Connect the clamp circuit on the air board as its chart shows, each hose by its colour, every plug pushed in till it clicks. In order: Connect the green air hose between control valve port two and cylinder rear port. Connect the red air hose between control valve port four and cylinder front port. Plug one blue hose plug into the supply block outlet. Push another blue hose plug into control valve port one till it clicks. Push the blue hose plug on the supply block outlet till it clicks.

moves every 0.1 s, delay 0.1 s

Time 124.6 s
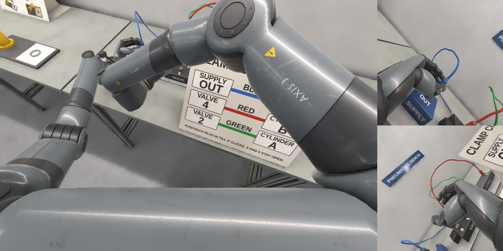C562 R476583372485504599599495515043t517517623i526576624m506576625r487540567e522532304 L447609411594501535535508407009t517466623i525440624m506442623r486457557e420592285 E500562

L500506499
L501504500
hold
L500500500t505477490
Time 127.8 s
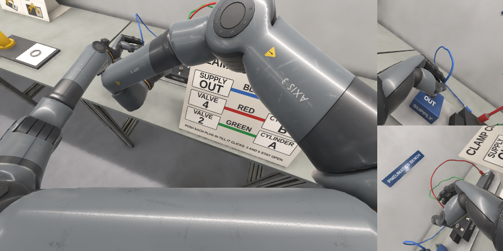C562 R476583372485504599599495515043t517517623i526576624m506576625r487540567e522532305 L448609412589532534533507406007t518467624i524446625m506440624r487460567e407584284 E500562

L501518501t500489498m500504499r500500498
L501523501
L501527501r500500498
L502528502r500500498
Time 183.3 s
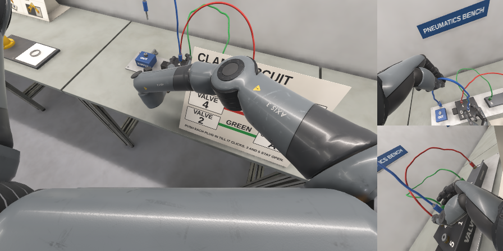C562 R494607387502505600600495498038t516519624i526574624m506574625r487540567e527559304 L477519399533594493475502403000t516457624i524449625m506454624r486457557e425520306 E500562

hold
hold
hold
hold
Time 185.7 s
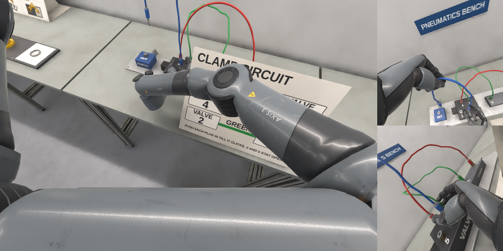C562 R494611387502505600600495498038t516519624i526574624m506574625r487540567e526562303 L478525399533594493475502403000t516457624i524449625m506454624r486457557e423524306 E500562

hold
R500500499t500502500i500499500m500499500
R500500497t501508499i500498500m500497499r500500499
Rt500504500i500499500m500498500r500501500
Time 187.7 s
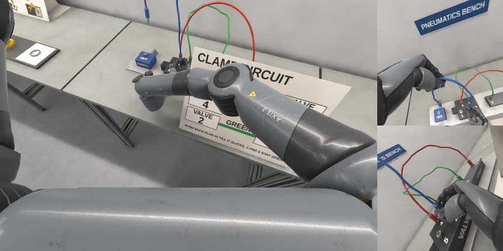C562 R494611386502505600600494498010t517535623i525562624m506561624r487540564e526562303 L478525399533594493475502403000t516457624i524449625m506454624r486457557e423524306 E500562

Rr500500497
Ri499486495r500500497
hold
Rr500501497
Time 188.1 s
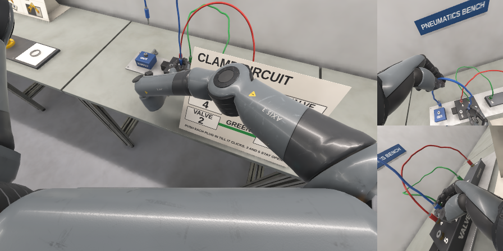C562 R494611386502505600600495498010t517535623i525562624m506560624r487540560e526562303 L478525399533594493475502403000t516457624i524449625m506454624r486457557e423524306 E500562

hold
R500500500
R499503501496500500500r500501499 L500503499
R499507501493500500500 L500506499
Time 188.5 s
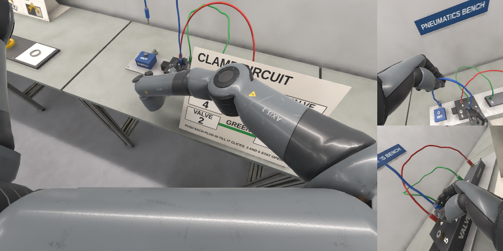C562 R494612386502505600600494498010t517535623i525562624m506561624r487541557e526562303 L478525399533594493475502403000t516457624i524449625m506454624r486457557e422524306 E500562

R499509501493500500500 L500507500
R500510501493500500500t502520492i499489496m500490495 L500506501
R500504500t501507498i500496499m500496499 L500506502
R500500500t500499500i500501500m500501500e507500503 L500506502
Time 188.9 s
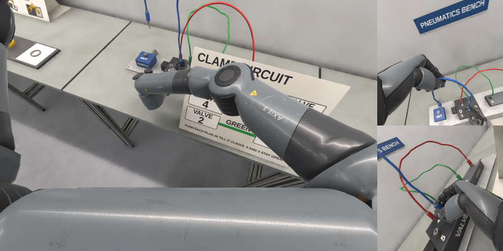C562 R494614387503513599600494498010t517535623i525562624m506561624r487542557e526562304 L477527399533594493475502403000t516457624i524449625m506454624r486457557e421526307 E500562

R500498500t499499500i500501500m500501500 L501506502
R501496500498500500500t500499500i500502500m500502500 L501505501
R500493500495500500500t500498500i500502500m500502500 L500504499
R500491501491500500500t500498500i500503500m500503500 L499504499
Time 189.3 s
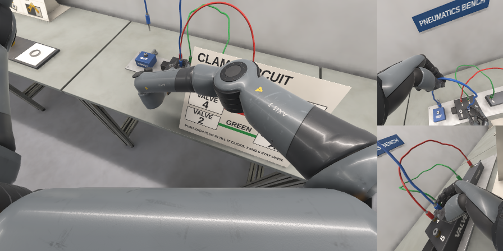C562 R494613386502517599600494498014t517532623i525564624m506563625r487542557e529560304 L478530399533594493475502403000t516457624i524449625m506454624r486457557e420527306 E500562

R501491502489500500500i500502500e506479507 L500504499
R501492502489500501500t500502500i500498500m500497500r500498510e503478506 L501505500
R500494501493500500500t500504500i500496500m500495500e501486503 L500505500
Rt500504500i500496500m500495500 L499505500
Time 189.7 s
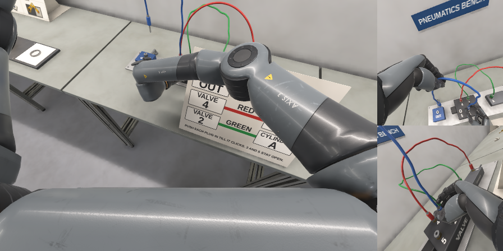C562 R494610387502531595600495500018t517531623i525566624m506564625r487541559e531553308 L478532399533594493475502403000t516457624i524449625m506454624r486457557e419528306 E500562

R500503500t500499500i500496500m500494500 L500504500
R500507501i500496500m500500499
R500511502i500495500m500500499 L501501499
R500514502i500495500
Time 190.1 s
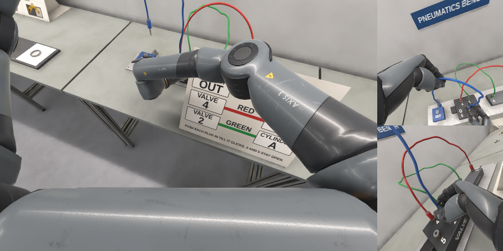C562 R494612387502533594600494500013t517531624i525560625m506561625r487540567e530554307 L478534399533594493475502403000t516457624i524449625m506454624r486457557e419530306 E500562

R499515500i500499500 L499500500
R499513500t501511497i500496498m500495498r500500499
R499511500t502520493i499492496m500491496r500500497
R500509500t501512497i500494498m500494498e500510497
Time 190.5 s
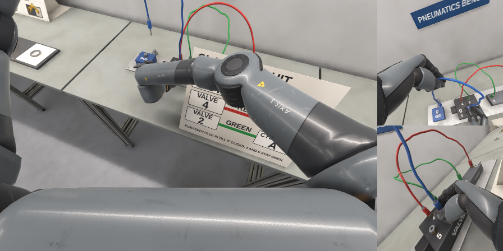C562 R494617388502533594600494499008t518534623i524558624m506560624r487540566e528558305 L477534399533594493475502403000t516457624i524449625m506454624r486457557e419530306 E500562

R500509499499500501500t500512496i499493497m500493497r500500497
Rt500515495i499492497m500492497r500500497
Rt501519493i499491497m500491496
Rt501522491i499490496m500490495r500500497
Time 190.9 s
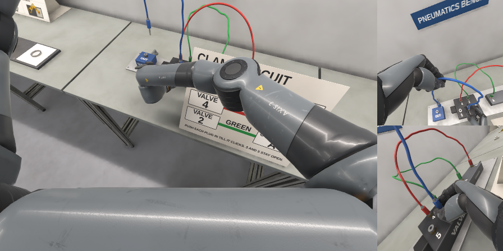C562 R494618389503533594600494499006t518535623i524556624m506558623r487541563e528560306 L477534399533594493475502403000t516457624i524449625m506454624r486457557e418530306 E500562

Rt502524490i499489496m500489495
Rt502525489i499488495r500500497
L500501503
Rr500500497 L500502504
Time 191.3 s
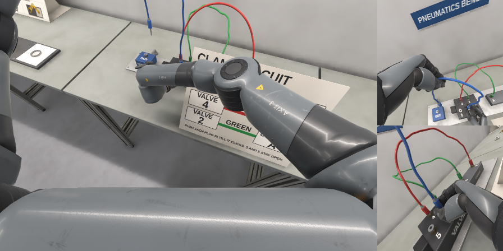C562 R494618389502533594600494500004t519536622i524556624m506558623r487541561e528559305 L477534399533594493475502403000t516457624i524449625m506454624r486457557e419530306 E500562

hold
hold
Rr500501497
hold
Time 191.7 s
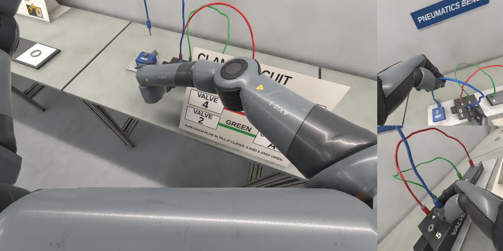C562 R494618389502533594600494500004t519536622i524556624m506558624r487542559e528559305 L477534400533594493475502403000t516457624i524449625m506454624r486457557e419530306 E500562

hold
hold
R499507497
hold
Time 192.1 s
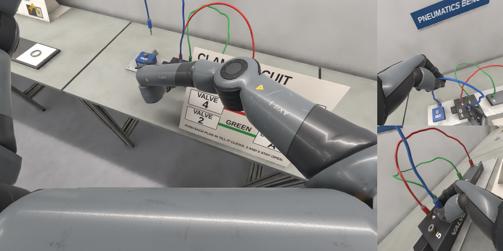C562 R494618389502533594600494500004t519536622i524556624m506558624r486543557e528559305 L477534400533594493475502403000t516457624i524449625m506454624r486457557e419530306 E500562

hold
hold
hold
hold
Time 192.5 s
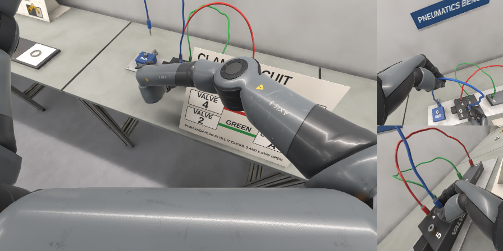C562 R494618389502533594600494500004t519536622i524556624m506558624r486543557e528559305 L477534400533594493475502403000t516457624i524449625m506454624r486457557e419530306 E500562

hold
hold
hold
hold
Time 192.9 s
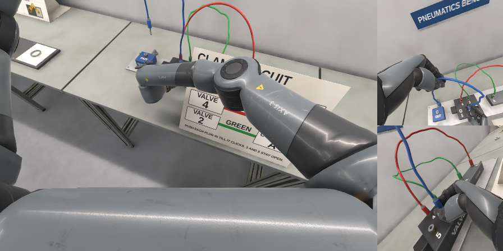C562 R494618389502533594600494500004t519536622i524556624m506558624r486543557e528559305 L477534400533594493475502403000t516457624i524449625m506454624r486457557e419530306 E500562

hold
hold
hold
R499504498t501516494i499492497m500492497
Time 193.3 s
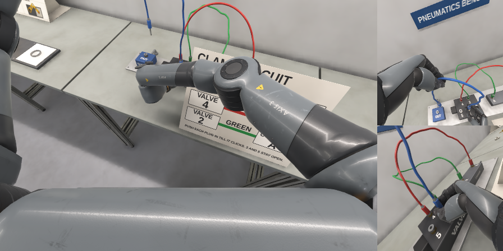C562 R494618389502533594600494500004t519536622i524556624m506558624r486543557e528559305 L477534400533594493475502403000t516457624i524449625m506454624r486457557e419530306 E500562

R500500499t500504499i500498499m500498499
R500498498t500499500i500501500m500501500r500500501
R500496497t500499500i500501500m500501500r500500501
R500491497t500499500i500502500m500502500
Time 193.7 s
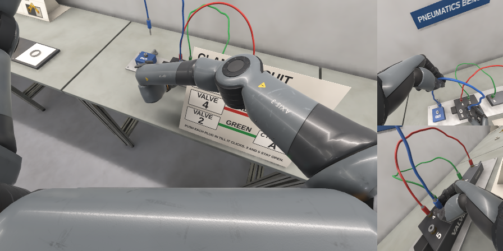C562 R494617388502534594600495500008t518534623i524557624m506560624r486543557e529558305 L477534400533594493475502403000t516457624i524449625m506454624r486457557e419529306 E500562

R500487496t501501500i500499500m500500499
R500483496t501497500i500503500m500504500e501481504
R501483497t500495500i501507500m500506500r500498504e498479504
R500489499t499494500i501508500r500499505
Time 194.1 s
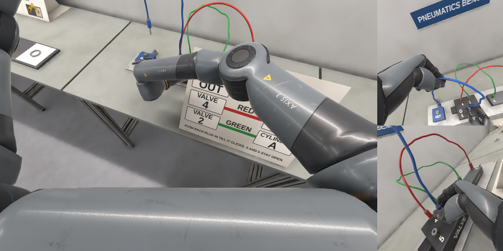C562 R494610387502533594600495500016t519530623i525562624m506564624r487542559e530551308 L477534400533594493475502403000t516457624i524449625m506454624r486457557e419529306 E500562

R500497500t498496500i500505500m500503500r500499505
Rt499499500r500499505
hold
Rr500499503
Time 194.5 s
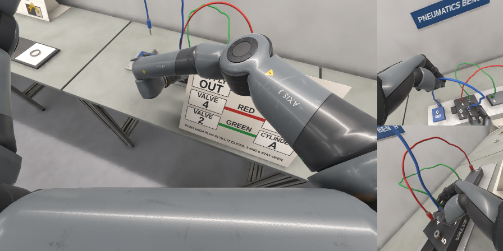C562 R494609387502533594600495500024t517527623i525567624m506567624r487541565e530550308 L477534400533594493475502403000t516457624i524449625m506454624r486457557e419529306 E500562

R500500499
hold
hold
hold
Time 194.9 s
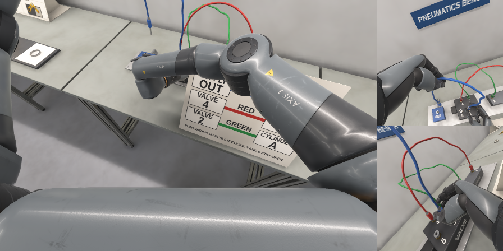C562 R494609387502533594600495500023t517527623i525567624m506567624r487540567e531550308 L477534400533594493475502403000t516457624i524449625m506454624r486457557e419529306 E500562

hold
hold
hold
hold
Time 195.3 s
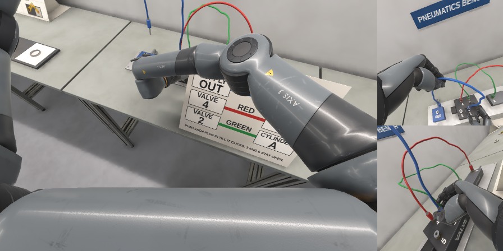C562 R494609387502533594600495499023t517527623i525567624m506567624r487540567e530550308 L477534400533594493475502403000t516457624i524449625m506454624r486457557e419529306 E500562

hold
hold
hold
hold
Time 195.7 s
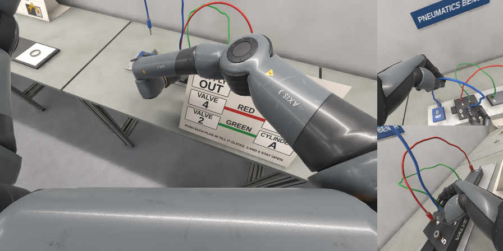C562 R494609387502533594600495499023t517527623i525567624m506567624r487540567e530550308 L477534400533594493475502403000t516457624i524449625m506454624r486457557e419529306 E500562

hold
R500502500
R499504500t500502500
Rt500512498i500495499m500495499r500500498
